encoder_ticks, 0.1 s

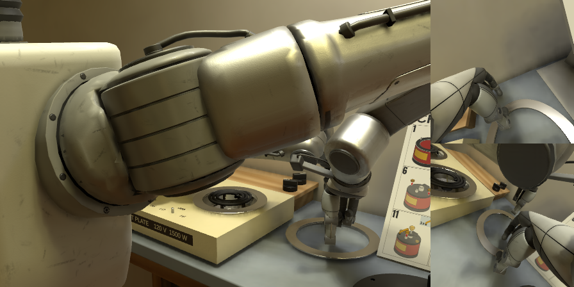R joints 97 66 -110 115 -120 33 -110, 559 -167 43, -7 10 -99, 94 34 -3, 17, tips 16 26 122, 18 72 123, 7 47 80, -11 43 71. L joints 70 11 -65 79 33 -86 89, 719 -122 49, -1 -12 -99, -98 -18 3, 17, tips 16 -28 122, 17 -75 124, 7 -47 80, -11 -43 71. Torso joints 635. Base. Camera -159 -488 412, 75 62 -23, 64 -77 -2
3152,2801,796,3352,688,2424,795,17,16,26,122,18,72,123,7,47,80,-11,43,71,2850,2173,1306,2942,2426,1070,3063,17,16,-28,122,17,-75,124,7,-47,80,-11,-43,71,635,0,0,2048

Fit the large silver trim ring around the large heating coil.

3146,2802,796,3355,683,2422,799,14,16,30,122,18,69,123,7,47,79,-10,43,71,2843,2164,1302,2929,2418,1083,3066,17,16,-27,122,17,-74,123,7,-47,80,-11,-43,71,635,0,0,2048
